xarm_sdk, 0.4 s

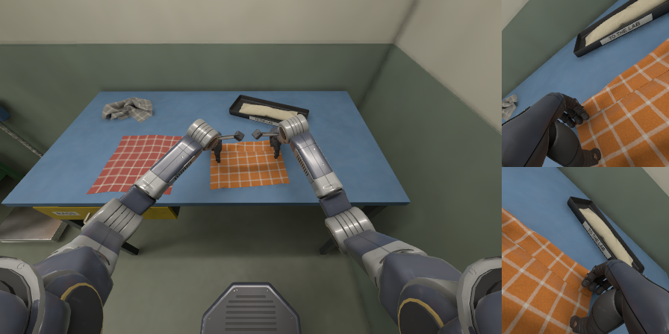R 639 -96 895, 0 0 -100, 100 9 0, 51, tips 15 14 125, 21 79 126, 4 80 125, -13 79 122, -27 81 109. L 617 129 894, 0 0 -100, -100 -9 0, 49, tips 15 -15 125, 21 -79 125, 4 -79 125, -13 -80 121, -28 -81 110. Base. Head 0 52. Camera 110 0 1462, 61 0 -79, 0 -100 0
right.set_servo_cartesian([639.4, -96.1, 894.5, 179.9, 0.1, 95.4])
right.set_gripper_position(448)
right.move_thumb(14.9, 14.1, 124.8)
right.move_index(20.6, 79.3, 125.7)
right.move_middle(3.7, 80.2, 125.4)
right.move_ring(-12.6, 79.2, 121.6)
right.move_little(-27.5, 81.0, 109.4)
left.set_servo_cartesian([617.0, 129.3, 893.5, -179.9, 0.0, -84.7])
left.set_gripper_position(435)
left.move_thumb(15.2, -14.8, 124.7)
left.move_index(20.7, -78.8, 125.2)
left.move_middle(4.0, -79.0, 125.3)
left.move_ring(-12.6, -79.6, 121.2)
left.move_little(-27.7, -81.3, 109.6)
base.move(0.0, 0.0, 0.0)
head.move(0.0, 52.0)

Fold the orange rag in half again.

right.set_servo_cartesian([638.8, -96.4, 885.6, 178.5, 0.0, 95.5])
right.set_gripper_position(318)
right.move_thumb(14.9, 21.9, 124.5)
right.move_index(20.6, 71.5, 125.4)
right.move_middle(3.8, 72.5, 125.1)
right.move_ring(-12.6, 72.4, 121.6)
right.move_little(-27.5, 75.6, 109.4)
left.set_servo_cartesian([616.7, 128.9, 884.8, -178.6, -0.2, -84.7])
left.set_gripper_position(311)
left.move_thumb(15.3, -24.0, 123.9)
left.move_index(20.6, -73.1, 125.2)
left.move_middle(4.0, -74.1, 125.3)
left.move_ring(-12.6, -72.4, 121.2)
left.move_little(-27.7, -75.6, 109.6)
base.move(-0.1, 0.0, 0.0)
